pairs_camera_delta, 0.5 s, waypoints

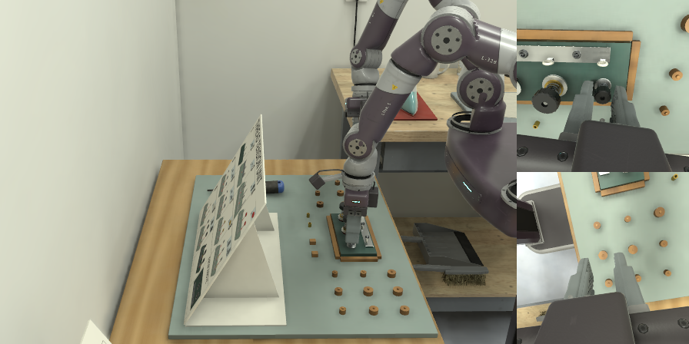R 269 -66 1557, 0 100 9, -100 0 1, 27. L 208 137 1357, -1 90 45, -16 44 -89, 24. Base. Camera 781, 0 -90 -44

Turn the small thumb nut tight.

R: position x=+0 y=+0 z=+0 | L: position x=+0 y=+0 z=+0 rotation rx=+0.4 ry=-48.0 rz=-23.7 | base forward=+0 left=+0 turn_left=+0.0
